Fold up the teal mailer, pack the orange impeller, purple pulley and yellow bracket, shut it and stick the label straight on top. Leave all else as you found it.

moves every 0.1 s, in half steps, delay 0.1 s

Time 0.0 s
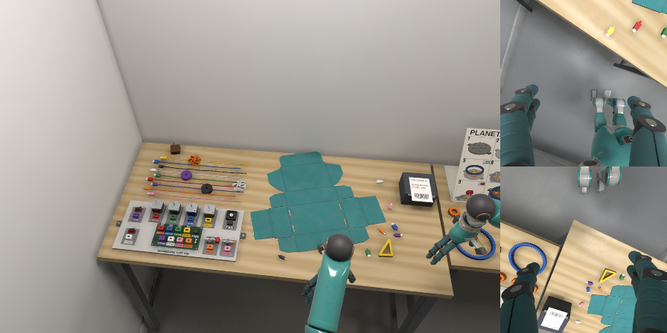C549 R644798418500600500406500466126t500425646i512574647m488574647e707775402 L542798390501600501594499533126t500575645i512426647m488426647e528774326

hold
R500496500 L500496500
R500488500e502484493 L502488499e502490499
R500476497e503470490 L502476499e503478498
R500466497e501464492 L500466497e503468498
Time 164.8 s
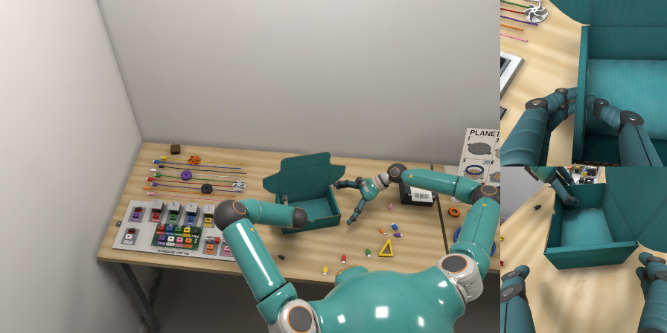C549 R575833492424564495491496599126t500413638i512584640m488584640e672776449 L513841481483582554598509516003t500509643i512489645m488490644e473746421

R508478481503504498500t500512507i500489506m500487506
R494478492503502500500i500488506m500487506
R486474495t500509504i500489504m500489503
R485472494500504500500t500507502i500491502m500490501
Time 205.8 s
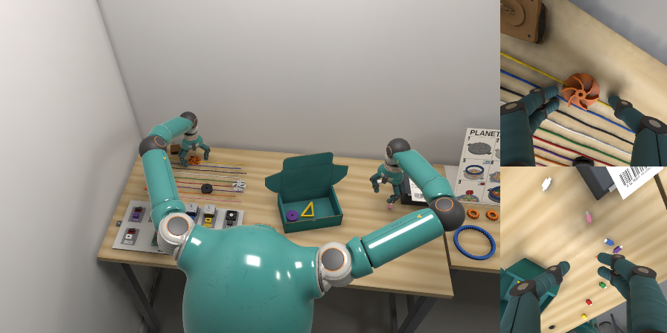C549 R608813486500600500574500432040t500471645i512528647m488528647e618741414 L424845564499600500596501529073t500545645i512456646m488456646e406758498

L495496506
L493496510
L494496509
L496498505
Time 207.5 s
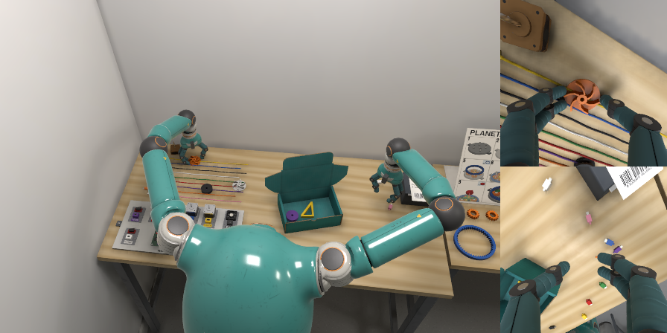C549 R608813486500600500574500432040t500471645i512528647m488528647e618741414 L423844566500600500596500529048t500532646i512468647m488468646e406759499

Lt500495500i500505500m500505500
Lt500500499i500505500m500499500
Lt500501500i500505500m500499500
Li500505500
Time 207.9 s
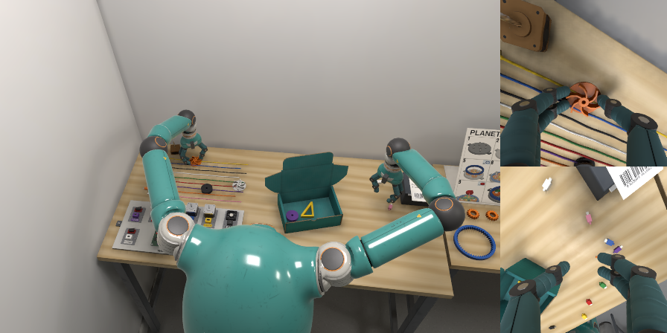C549 R608813486500600500574500432040t500471645i512528647m488528647e618741414 L423844566500600500596500529040t500529645i512473647m488471647e406759499

Li500505500
Li500505500
Li500505500
Li500505500
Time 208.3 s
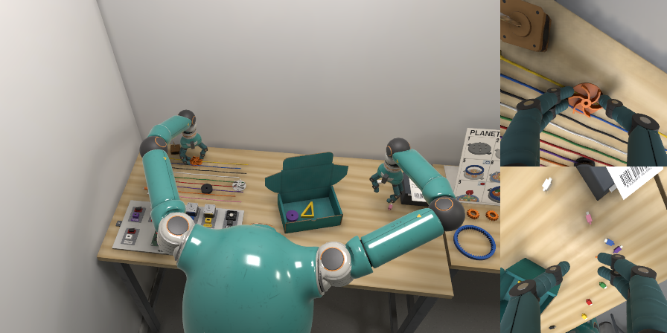C549 R608813486500600500574500432040t500471645i512528647m488528647e618741414 L423844566500600500596500529039t500531646i512479647m488470647e406759499

Li500506500
Li500506500
Lt500497499i500502499m500502500
Lt500491498i500505497m500506499
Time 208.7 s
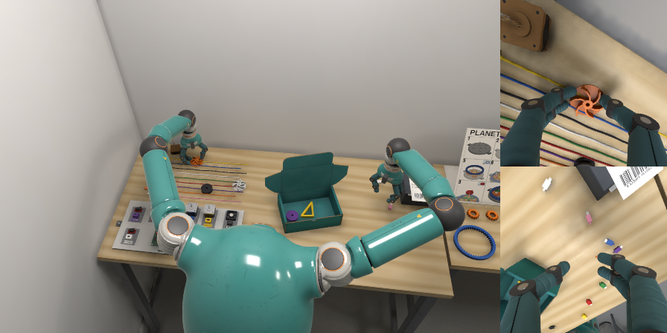C549 R608813486500600500574500432040t500471645i512528647m488528647e618741414 L423844566500600500596500529039t500532646i512482648m488470647e406759499

Lt500486497i500509496m500509498
L500498500t500486496i500511496m500509498
L500488500
L500474500
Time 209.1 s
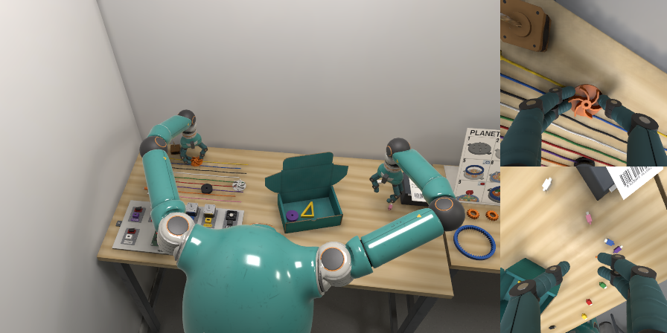C549 R608813486500600500574500432040t500471645i512528647m488528647e618741414 L423843566500600500596500529035t500529645i512480647m488475646e406758499

L500460500
L500450500
L500446500e501468494
L500450500
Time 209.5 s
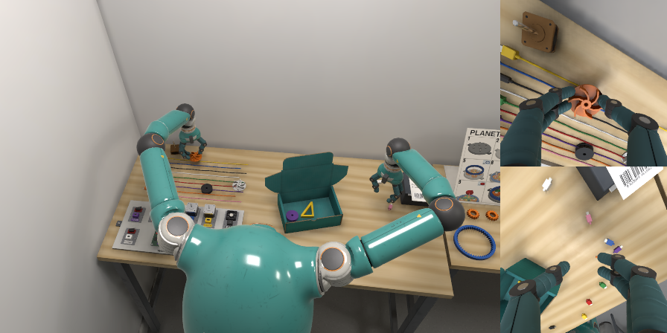C549 R608812486500600500574500432040t500471645i512528647m488528647e618741414 L423833566500600500596500529035t500529645i512480647m488475646e405752497

L500470500
hold
hold
hold
L500468500
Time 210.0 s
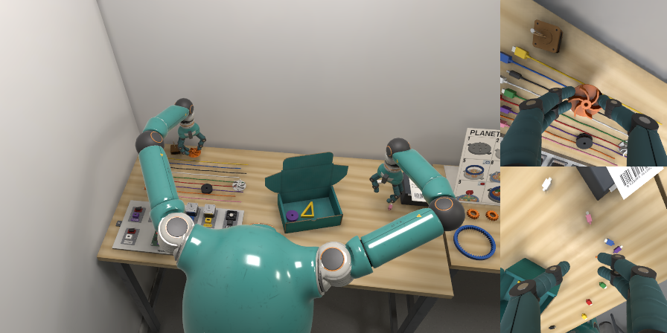C549 R608813486500600500574500432040t500471645i512528647m488528647e618741414 L423829566500600500596500529035t500529645i512480647m488475646e405750497

L504440495
L518434474500506500500
L533448447498512501500
L547468427500516500500
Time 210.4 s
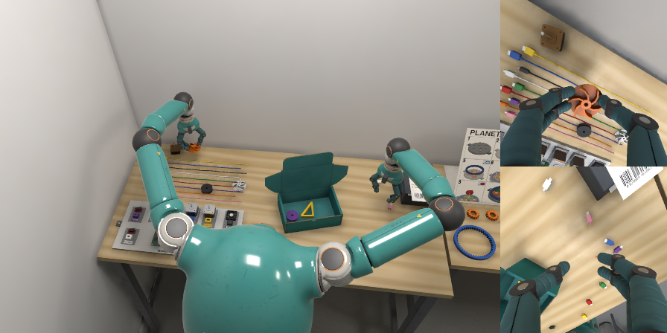C549 R608813486500600500574500432040t500471645i512528647m488528647e618741414 L426818562500600500596500526035t500529645i512480647m488475646e402741493

L555488413500518500500e470454467
L557496409500518500500e478460471
L558498408498520501500
L560500410497520500500
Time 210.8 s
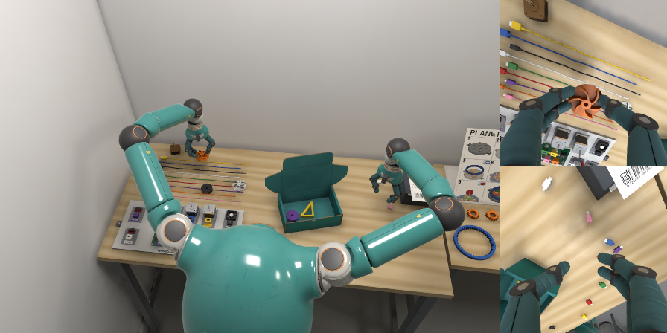C549 R608813486500600500574500432040t500471645i512528647m488528647e618741414 L436815546500600501599500515035t500529645i512480647m488475646e397734487

L558502408499520498500
L557500409500520500500
L557498409500518500500e510476490
L560498410497518500500e519476496
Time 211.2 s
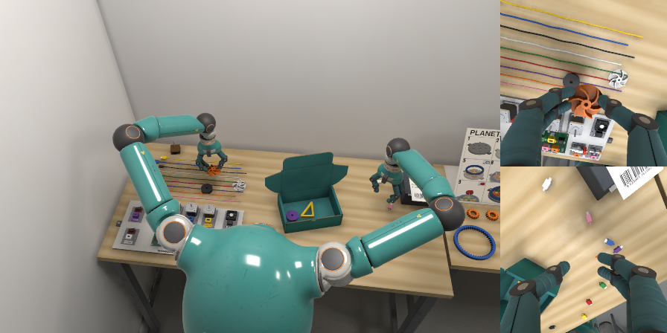C549 R608813486500600500574500432040t500471645i512528647m488528647e618741414 L449815526500600501600500500035t500529645i512480647m488475646e395729484

L558500408497520500500e523476498
L558498411499520498500
R500502500 L557500409500520500500
L557502409498518501500
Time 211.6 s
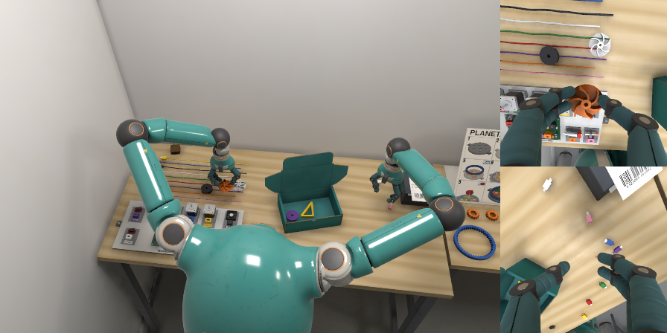C549 R608812486500600500574500432040t500471645i512528647m488528647e618741414 L464815504500600501599500484035t500529645i512480647m488475646e403722483

L558500411499518498500
L559500413499520498500
L562500416499520498500e574474502
L576500435497524500500
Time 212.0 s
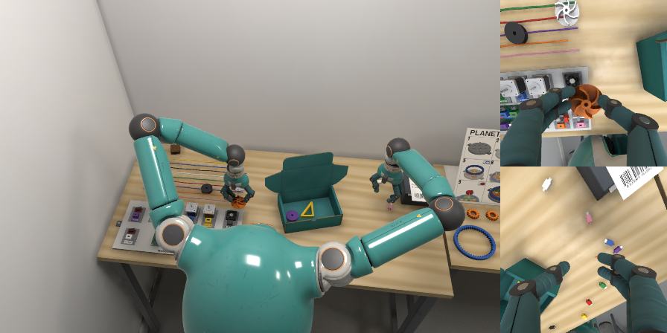C549 R608813486500600500574500432040t500471645i512528647m488528647e618741414 L478815484500600501595500469035t500529645i512480647m488475646e416717484

L591500461498526501500
L602500493500528500500
L604500514499528498500
L604500524499528498500e582528513
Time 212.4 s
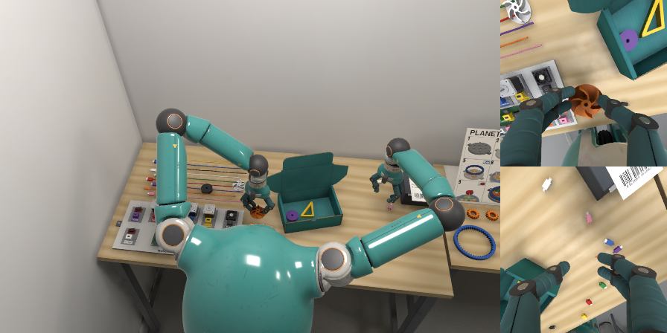C549 R608813486500600500574500432040t500471645i512528647m488528647e618741414 L498815478499600500587501451035t500529645i512480647m488475646e437720487

Re503504500 L605500526499528498500e583530507
L605500526499528498500e581536504
L606500528500528497500
L605502526500528497500
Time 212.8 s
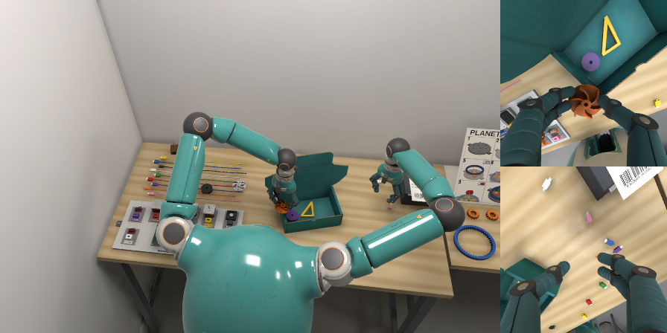C549 R608812486500600500573500432040t500471645i512528647m488528647e619741414 L518815483499600500576500435035t500529645i512480647m488475646e451725488

L605502526500528500500
L606500528502528499500
L603506527500526497500
L591528524500522497500
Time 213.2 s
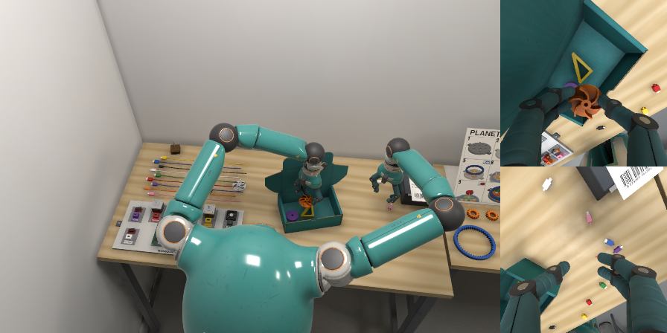C549 R608813486500600500574500432040t500471645i512528647m488528647e618741414 L544815490499600499558500419035t500529645i512480647m488475646e475740485

L572556518502518499500
L541578511502512499500
L514590505
L500584503
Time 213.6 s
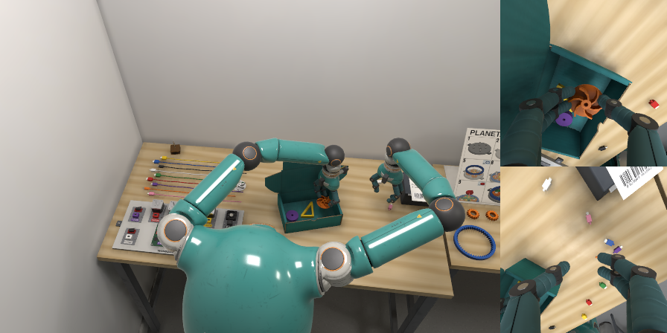C549 R608813486500600500574500432040t500471645i512528647m488528647e618741414 L557826493499600499549500413035t500529645i512480647m488475646e485752481

L498570501
L501552502e506524495
L500536500
L500516500t500491498i500507497m500503499
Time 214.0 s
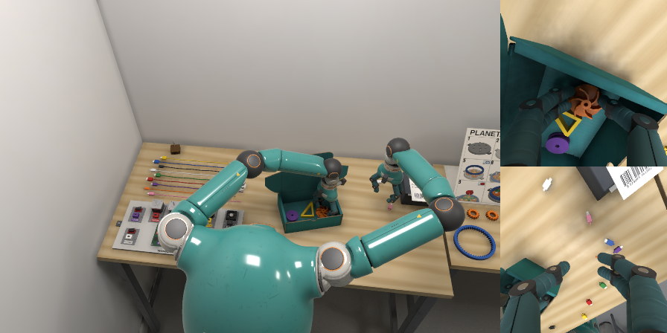C549 R608812486500600500574500432040t500471645i512528647m488528647e618741414 L557843493500600500548500413035t500529645i512480647m488475646e487761480

Lt500499500i500496499m500497501
Lt500504500i500489499m500493501
Lt500505501i500488500m500493501
Lt500505500i500490500
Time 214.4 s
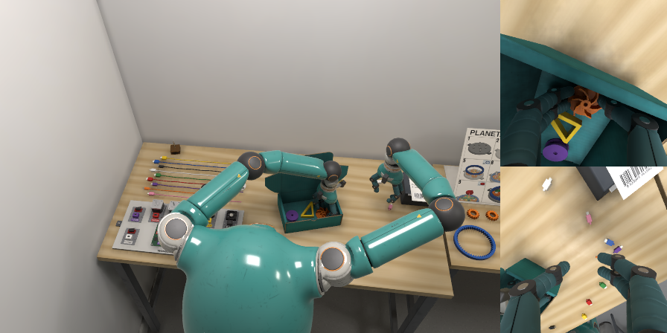C549 R608813486500600500574500432040t500471645i512528647m488528647e618741414 L557844493500600500548500412040t500530645i512474646m488471647e487762480

L500500500t500503500i500495500
Lt500502500m500499500
hold
hold
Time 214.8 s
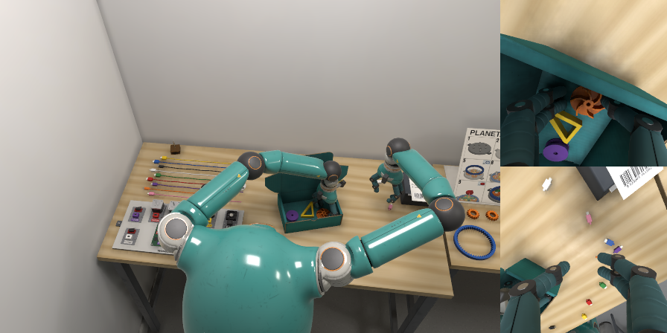C549 R608813486500600500574500432040t500471645i512528647m488528647e618741414 L557844493500600500548500413050t500534645i512467647m488468647e487762480

hold
R485488524493514518500m500499500 L500470500i500501500
R469476549488526537500t500506499i500495499m500495499 L500436500
R460472560487530542500t500502500i500498500m500498500 L500416503
R460474560487530542500t500508498i500494499m500494499 L496410501502498499500t500496500i500504500m500504500
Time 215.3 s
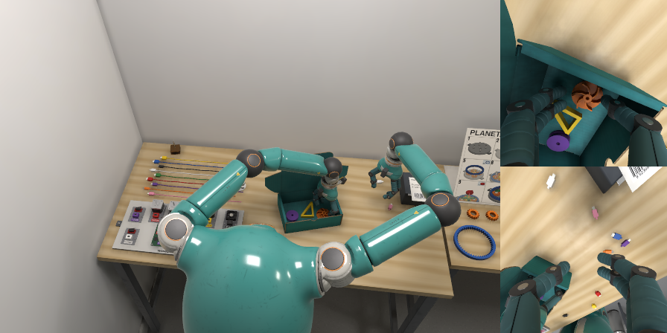C549 R604810491486599496566506425039t500472645i512528647m488527647e617742420 L557837493500600500548500413050t500534645i512467647m488468647e486757481

R461472557488530544500t500499500i500500501m500500501 L481412494502488493500t500495500i500505500m500505500
R462472556488530544500i500501500m500501500 L464422489506476488500t500495500i500505500m500505500
R462474556487530542500 L449450486508466484500t500499500i500501500m500501500
R462474556487530542500t500498501i500501500 L441476482509458478500t500491498i500507499m500507499e422418514
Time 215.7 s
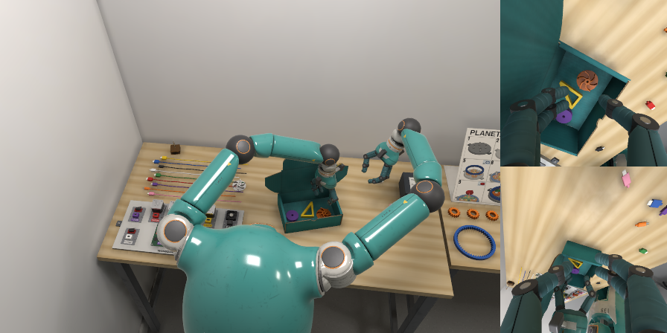C549 R595804504454588494543516411033t500475645i512525647m488525647e611747434 L553818492505600503556500417042t500530646i512472647m488471647e478742483

R462474556487530542500 L436494481510456477500t500498500i500502500m500502500
R461474555487530542500 L434500479510456477500t500491498i500507499m500507499
R463476553485530544500 L436502478509456478500t500502501i500499500m500499500
R463476553485530544500 L439502479509456478500
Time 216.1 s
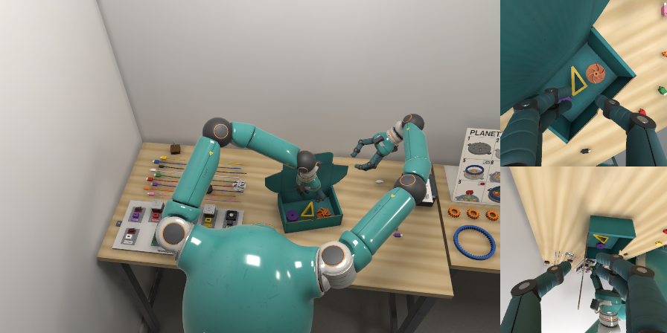C549 R586797516427568499517517403036t500473646i512526647m488526646e605755446 L540815489520597515579493439033t500525645i512475646m488475646e462725484

R461476555487532542500 L440504480509458478500
R461476555487532542500 L446504481508462481500
R461476555488530544500 L466502488504474489500e499466468
R463478551489528541500 L489500496
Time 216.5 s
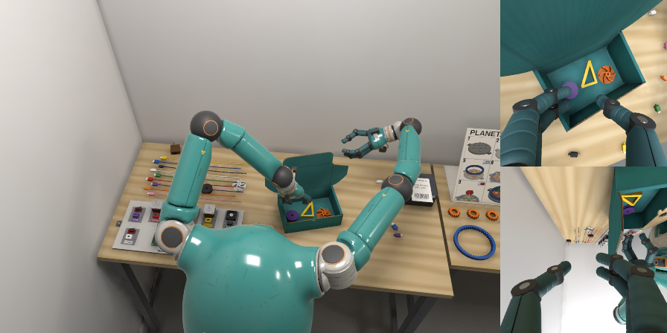C549 R576790530409538515486505401036t500473646i512526647m488526646e599766454 L526815484529591530592481466036t500527646i512474646m488474646e457710474

R479486531491518524500
hold
R500498500501502502500 L500500500
hold
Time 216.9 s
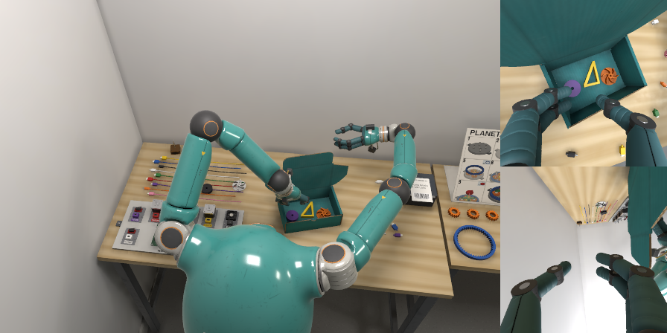C549 R572788536406524523476497403036t500473646i512526647m488526646e600768453 L526815484529591531593481468036t500527646i512474646m488474646e457710474

hold
hold
B499498501
B497494504
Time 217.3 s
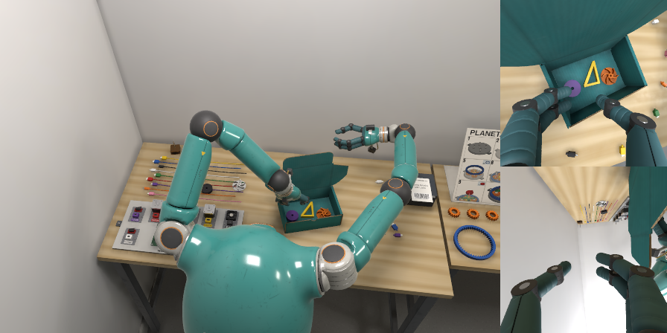C549 R572788536406524523475498403036t500473646i512526647m488526646e600768453 L526815484529591531593481469036t500527646i512474646m488474646e458710473

B495490507
B494487509
B493483512
B491479514
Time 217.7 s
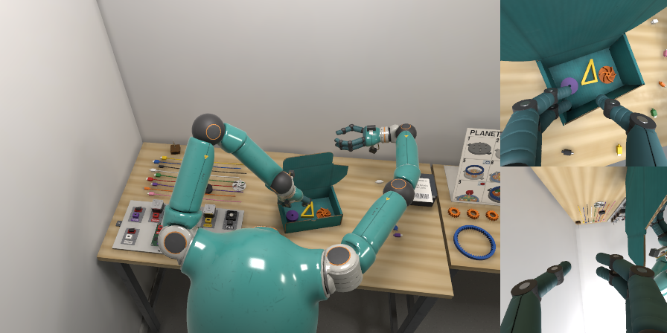C549 R573787534405524521478498402036t500473646i512526647m488526646e603768452 L528815481528591532594481471036t500527646i512474646m488474646e460710469

B489476516
B487474518
B486471521
B486468522
